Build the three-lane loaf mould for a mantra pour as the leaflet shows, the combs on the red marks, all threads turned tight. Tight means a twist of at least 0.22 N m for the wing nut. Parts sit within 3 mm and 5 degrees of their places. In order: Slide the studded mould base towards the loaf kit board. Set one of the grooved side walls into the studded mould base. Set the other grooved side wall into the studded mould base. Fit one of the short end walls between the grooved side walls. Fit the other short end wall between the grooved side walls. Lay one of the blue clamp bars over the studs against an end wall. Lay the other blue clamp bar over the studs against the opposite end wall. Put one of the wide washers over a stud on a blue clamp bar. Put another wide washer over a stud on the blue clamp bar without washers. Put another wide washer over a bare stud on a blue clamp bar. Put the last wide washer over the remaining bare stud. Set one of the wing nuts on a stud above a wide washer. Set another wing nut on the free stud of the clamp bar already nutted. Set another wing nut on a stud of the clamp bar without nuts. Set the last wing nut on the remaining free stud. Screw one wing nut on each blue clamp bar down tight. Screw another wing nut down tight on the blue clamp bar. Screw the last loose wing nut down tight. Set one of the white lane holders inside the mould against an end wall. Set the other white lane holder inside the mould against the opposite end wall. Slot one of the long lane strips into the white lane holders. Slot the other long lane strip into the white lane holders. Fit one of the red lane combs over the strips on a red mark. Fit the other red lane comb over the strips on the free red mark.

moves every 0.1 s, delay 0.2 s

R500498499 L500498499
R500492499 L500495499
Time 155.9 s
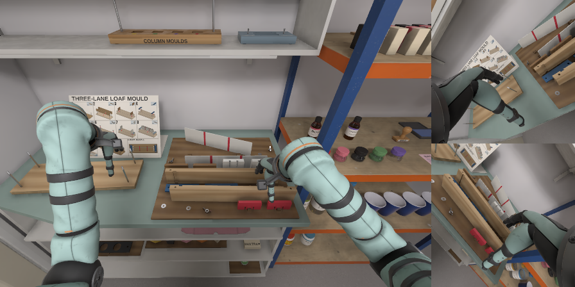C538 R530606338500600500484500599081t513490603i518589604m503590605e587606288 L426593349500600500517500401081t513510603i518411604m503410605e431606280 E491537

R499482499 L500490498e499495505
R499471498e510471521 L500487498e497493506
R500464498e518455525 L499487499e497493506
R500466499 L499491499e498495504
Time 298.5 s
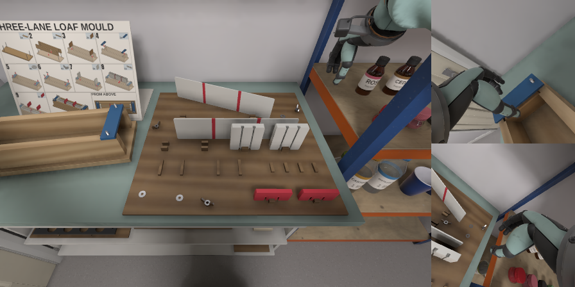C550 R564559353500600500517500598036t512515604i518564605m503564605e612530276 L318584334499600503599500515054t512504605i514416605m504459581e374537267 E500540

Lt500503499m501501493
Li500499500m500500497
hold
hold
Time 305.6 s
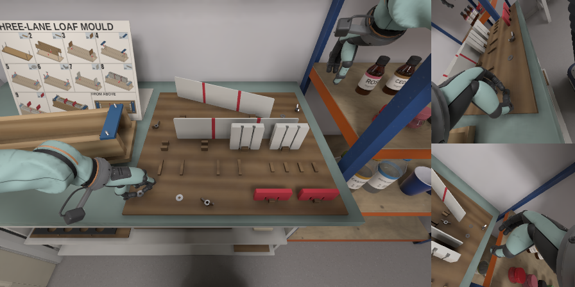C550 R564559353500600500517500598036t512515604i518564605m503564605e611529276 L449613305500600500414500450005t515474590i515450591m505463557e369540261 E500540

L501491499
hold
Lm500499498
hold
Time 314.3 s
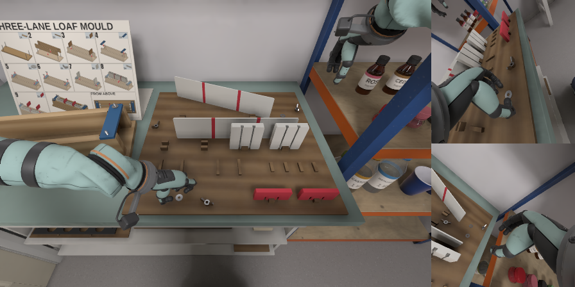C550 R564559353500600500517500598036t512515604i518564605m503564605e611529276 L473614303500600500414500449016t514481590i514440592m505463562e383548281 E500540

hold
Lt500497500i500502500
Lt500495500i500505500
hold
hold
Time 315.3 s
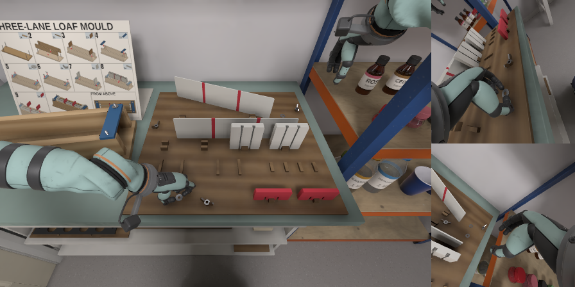C550 R564559353500600500517500598036t512515604i518564605m503564605e611529277 L473615303500600500414500449008t514476590i515447591m505463562e383549282 E500540

Lt500497500i500504500
Lt500501500i500501500
Lt500498498i500503498m500500499
L499500498t500497498i501504498m500500497
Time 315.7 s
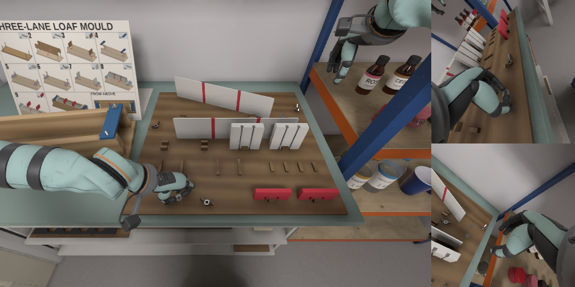C550 R564559353500600500517500598036t512515604i518564605m503564605e611529277 L473615303500600500414500449005t515474591i515449591m505463562e383549282 E500540

L499496498
L500492499t501496499m500500497
L500489499m500500497
L500487499t500495498i500504498
L500483499
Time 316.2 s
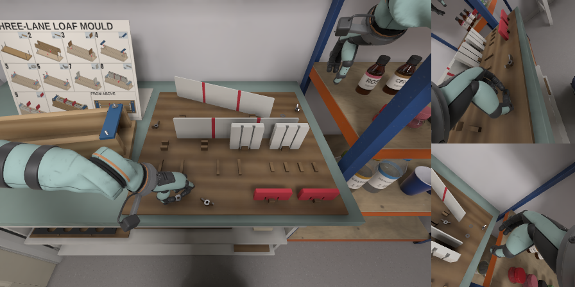C550 R564559353500600500517500598036t512515604i518564605m503564605e611529276 L473614303500600500414500449006t515474590i515450591m505463559e383548281 E500540

L500480499t500495498m500500497
L500480499
L500483499
L500490499t501496499i501504499m500499498
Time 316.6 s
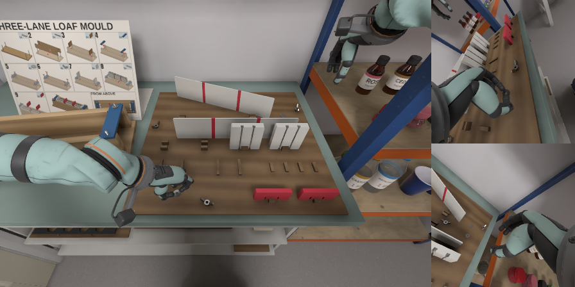C550 R564559353500600500517500598036t512515604i518564605m503564605e611529276 L473606303500600500414500449005t514474590i515449591m505463556e382541280 E500540

Lt500497499i500502500m500499499
Lt500498499m500500501
Lm500501502
Lm500501503 B500501501
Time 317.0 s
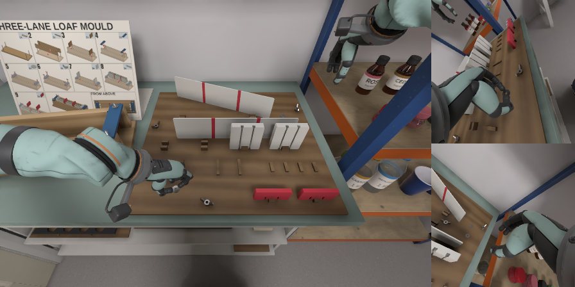C550 R564559353500600500517500598036t512515604i518564605m503564605e611529276 L473603303500600500414500449006t515474591i515449592m505462553e382540280 E500540

B500508508
Lt501497499i501503498 B499522521
B498537535
B498548545
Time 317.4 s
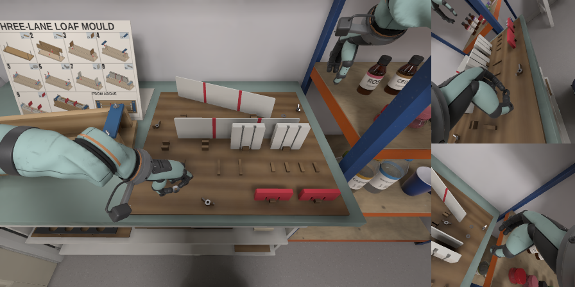C550 R564559353499600500517501598036t512515604i518564605m503564605e606529278 L472603303499600500414499449005t514474590i515449592m505464556e377540279 E500540

B498554550
B497555552
B497549548
B498540539
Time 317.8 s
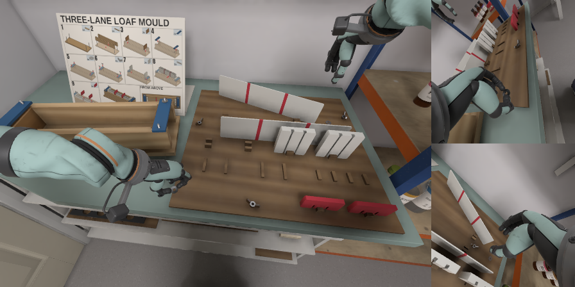C550 R563558352500600499517500599036t512515604i518564605m503564605e607529278 L473603302501600500414500449005t515474591i516450591m505463557e378540277 E500540

B499527526
B500512512
hold
hold
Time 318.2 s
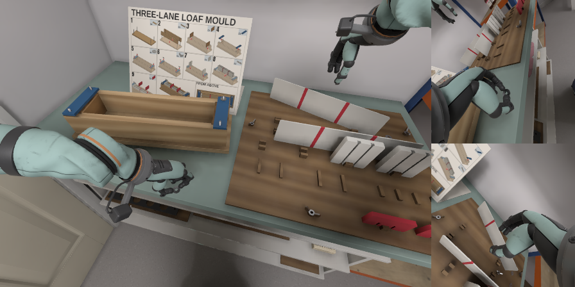C550 R565558353501600500517500598036t512515604i518564605m503564605e614530276 L474603303501600500414501449005t515474591i516450591m505463557e385540281 E500540

hold
hold
hold
hold
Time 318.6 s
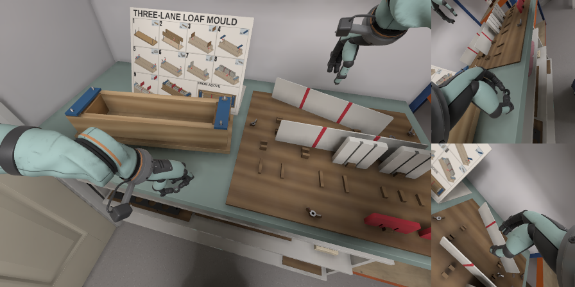C550 R564559353500600500517501598036t512515604i518564605m503564605e610529276 L473603303500600500414500449005t515474591i516450591m505463557e381540280 E500540

hold
hold
hold
L500488499
